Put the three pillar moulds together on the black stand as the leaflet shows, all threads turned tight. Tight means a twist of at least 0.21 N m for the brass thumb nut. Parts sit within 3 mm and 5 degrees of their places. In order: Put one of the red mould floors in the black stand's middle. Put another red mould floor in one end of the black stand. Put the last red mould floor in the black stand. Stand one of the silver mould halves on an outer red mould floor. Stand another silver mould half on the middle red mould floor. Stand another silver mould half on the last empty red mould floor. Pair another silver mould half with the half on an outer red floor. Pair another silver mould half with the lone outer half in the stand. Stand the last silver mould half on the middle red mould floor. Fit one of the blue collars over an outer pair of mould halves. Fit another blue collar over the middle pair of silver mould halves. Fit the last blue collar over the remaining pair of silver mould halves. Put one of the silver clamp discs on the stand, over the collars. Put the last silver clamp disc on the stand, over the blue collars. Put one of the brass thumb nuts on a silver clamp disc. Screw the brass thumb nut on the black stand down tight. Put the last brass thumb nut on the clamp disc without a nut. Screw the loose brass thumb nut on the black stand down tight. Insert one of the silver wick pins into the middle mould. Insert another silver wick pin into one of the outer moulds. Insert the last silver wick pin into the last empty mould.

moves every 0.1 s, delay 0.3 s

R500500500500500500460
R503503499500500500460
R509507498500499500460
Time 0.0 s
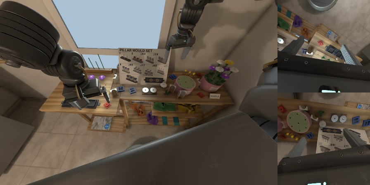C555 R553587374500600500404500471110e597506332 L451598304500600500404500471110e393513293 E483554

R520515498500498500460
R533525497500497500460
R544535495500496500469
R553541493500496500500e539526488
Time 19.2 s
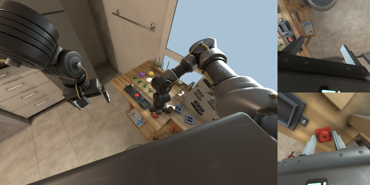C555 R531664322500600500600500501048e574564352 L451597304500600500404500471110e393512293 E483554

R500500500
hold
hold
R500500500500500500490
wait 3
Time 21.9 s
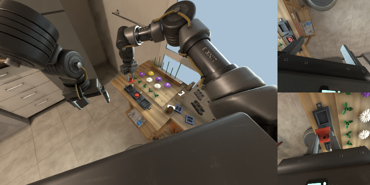C555 R482631377500600499577500564032e531538347 L451597304500600500404500471110e393512293 E483554

R502546500501500500500
R501540500
R501527500
R501517499e500518499
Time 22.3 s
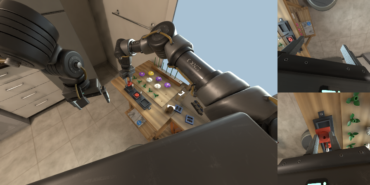C555 R479649380500600499575500566032e524552346 L451597304500600500404500471110e393512293 E483554

R500507499e500510500
hold
R501500500
hold
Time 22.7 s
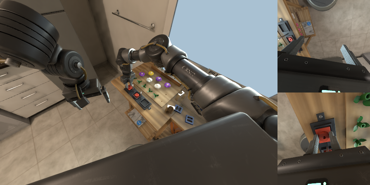C555 R480657380500600500575500566032e523560345 L451598304500600500404500471110e393512293 E483554

hold
R500502499
R501503499500499500500
R501504499
R500504500
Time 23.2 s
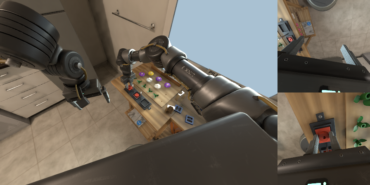C555 R480658380500600500575500566032e523560345 L451598304500600500404500471110e393512293 E483554

R500505500
R500505500
R500504500
R500503500
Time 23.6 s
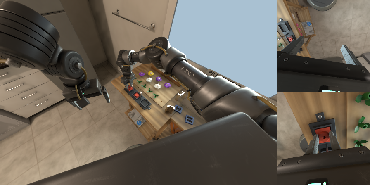C555 R480660380500600500574500567032e523561345 L451598304500600500404500471110e393512293 E483554

hold
hold
hold
R500501499500500500510
R500501499500500500508
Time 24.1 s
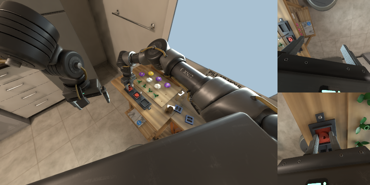C555 R480661380500600500574500567032e523562345 L451598304500600500404500471110e393512293 E483554

hold
R500501499
hold
hold
hold
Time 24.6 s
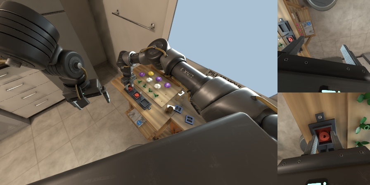C555 R480661380500600500574500567039e523562345 L451598304500600500404500471110e393512293 E483554

R500492500 L495500500500494500500e496494494
R500481500 L489500500500485500500e493489489
R501464499500501500500 L479499500500473500500e487485481
R505451497500504500500 L470499500500462500500e479489477
R517445494500513500500 L463499500500454500500e472498477
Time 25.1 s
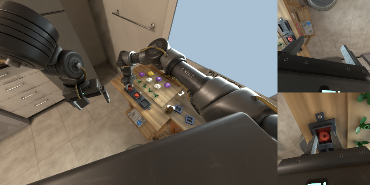C555 R480658380500600500574500567040e524559345 L450598304500600500407500464110e391510290 E483554

R530446490500524500500 L460500501500449500500e469504477
R545453485499536500500 L460500502500447500500e469507476
R557464481499545500500e566471506 L461500502500448501500e474501474
R564479479499550500500e568475501 L461499501500448501500e479497472
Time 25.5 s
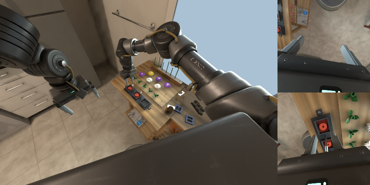C555 R483641379500600500580500560040e532547349 L438597304500600500435500424110e384508283 E483554

R565492477499552500500e567486497 L460499500500447501500e479500473
R564498476499552500500e566498495 L459500501500447500500e478506475
R564500478499552499500e563497490 L459500502501448500500
R564501478499552499500e561496484 L459500502500448501500e484504477
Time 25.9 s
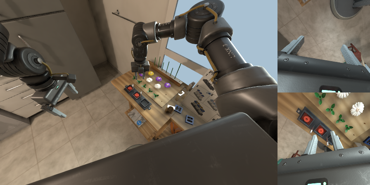C555 R506625371500600501600500502040e560534351 L420597304500600499510499400110e372509271 E483554

R564501477499552500500e562500480 L459500501500448501500e488500478
R564501477499552500500e563505476 L460500500500448501500e488503479
R562501478499549500500e559508473 L461500501500448501500e487508482
R551502482499541500500 L459502501500447501500e487511484
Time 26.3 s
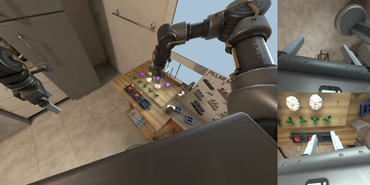C555 R537624360500600501566500425040e595532344 L400597305501600500584499446110e362511258 E483554

R537504487499531499500 L458507502500447501500e488512487
R522509492499519499500 L458519502500448500500e488518490
R509511497500508499500 L460530502500450500500e488522494
R502507499 L466539501500457501500
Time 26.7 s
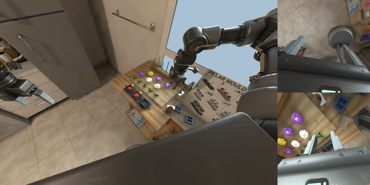C555 R560625353499600500505500400040e616536334 L382598305500600500598500522110e356516251 E483554

R500502500500500500500 L475541501500468501500
L486533500500481501500
L495520500501492501500
L499508500
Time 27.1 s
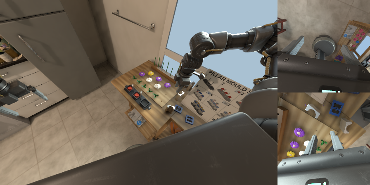C555 R565628351500600500493500400040e619538333 L367612306500600499561500579110e352526249 E483554

L500502500
hold
hold
B500500497
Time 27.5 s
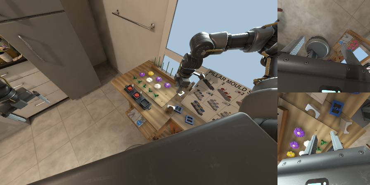C555 R565628351500600500493500400040e618538333 L364620306500600500550500586110e351530250 E483554

B500500487
B500500472
L502499501 B500500457
R503501500 B500500445
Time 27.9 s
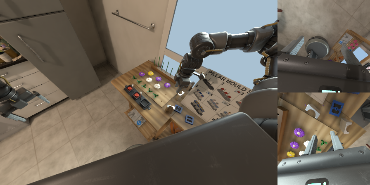C555 R565628351500600500493500400040e618538333 L364620306500600500551500586110e351530249 E483554

R503501500500501500500 B500500437
R502500499 L501500501 B500500432
L501500500 B500500429
B500500429
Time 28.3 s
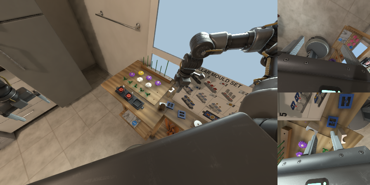C555 R565628351500600500492500400040e618538333 L364620306500600500551500586110e351530250 E483554

B500500431
B500500437
B500500447
L499500499 B500500458
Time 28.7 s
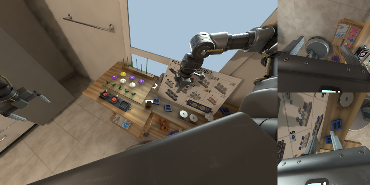C555 R565628351500600500492500400040e616538336 L365620306500600500551500586110e350530246 E483554

R498499500 B500500472
L498500498 B500500487
R497500500 L497500498
hold
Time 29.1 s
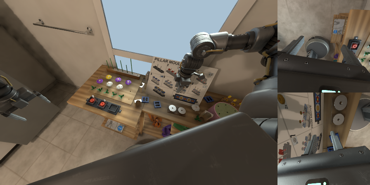C555 R565628351500600500492500400040e618538333 L364619306499600500551500586110e350530250 E483554

hold
L501500500
hold
hold
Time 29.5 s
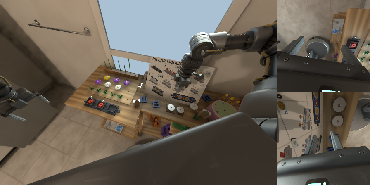C555 R565628351500600500492500400040e618538333 L364620306500600500551500586110e351530250 E483554

hold
hold
E488500
E465500
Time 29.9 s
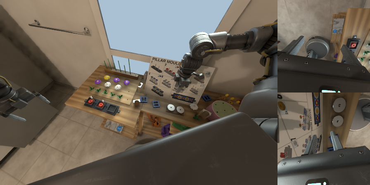C555 R564628351500600500492500400040e618538333 L364620306500600500551500586110e351530250 E483554

E442500
E434500
E448500
hold
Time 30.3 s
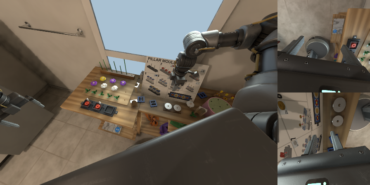C555 R551628357500600500504500400040e606538346 L357620289500600500540500591110e350530232 E477554

hold
hold
hold
hold
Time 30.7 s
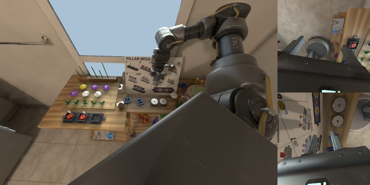C555 R529628364500600500521500402040e585538363 L350620264500600500524500597110e353530206 E467554

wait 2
B500500493
B500500478
R501500500 L501499501 B500500459
R503501501 L502499503 B500500447
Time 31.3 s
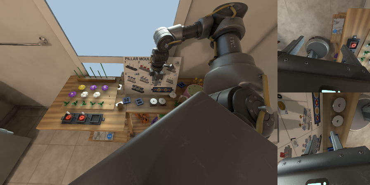C555 R528628364500600500522500402040e584538363 L350620262500600500523500597110e353530205 E466554

B500500443
B500500449
B500500461
B500500479
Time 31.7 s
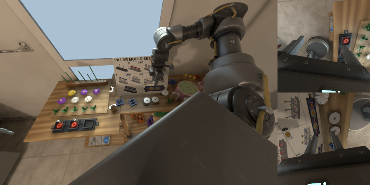C555 R528629364500600500522500402040e584538363 L349620263500600500523500597110e353530205 E466554

L498501497
R497499499 L498501497
hold
hold
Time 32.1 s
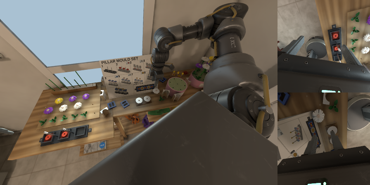C555 R528628364500600500522500402040e584538363 L349619263500600500523500597110e353530205 E466554

hold
R504501502
R508503505
R516505510
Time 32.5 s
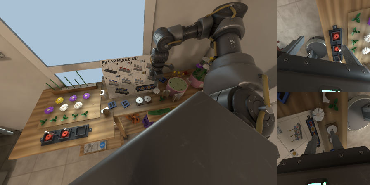C555 R528628364500600500522500402040e584538363 L349620262500600500523500597110e353530205 E466554

R524507515500501501500
R531509519
R536510522
R540509526
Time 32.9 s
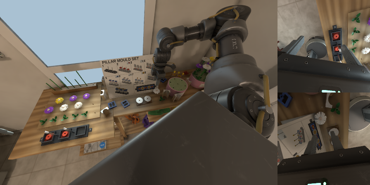C555 R534630369500600500521500402040e591541361 L350620262500600500523500597110e353530205 E466554

R543507530500500500508e524507486
R546506533500500499500e519503488
R548504536501499498500
R549502539501498497500
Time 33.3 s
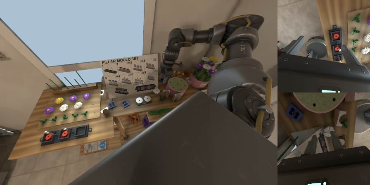C555 R548634378499600500521500402040e600545357 L349620262500600500523500597110e353530205 E466554

R549500540501498496500
R549498540502497494500
R548497541503497492500
R547498542503497490500e479494513
